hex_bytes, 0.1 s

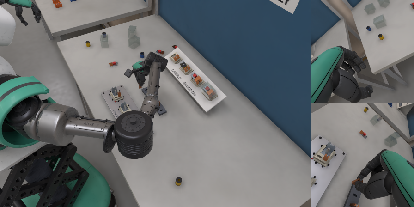R -49 748 730, 0 100 1, -49 -1 87, 0, tips 16 38 124, 16 54 125, 6 44 65, -10 42 58, -21 41 53. L -589 661 1050, 0 100 1, -83 1 -56, 39, tips 15 -20 124, 21 -74 125, 4 -74 125, -12 -75 122, -28 -77 109. Base. Camera 846, 2 77 63, 100 -2 0

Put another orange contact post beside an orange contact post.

9048377DC7EB80A824FFF8008008008008008008008008008008008007FA8037EE800800800800800800963800800800800800800800800800800800800800800800800800800
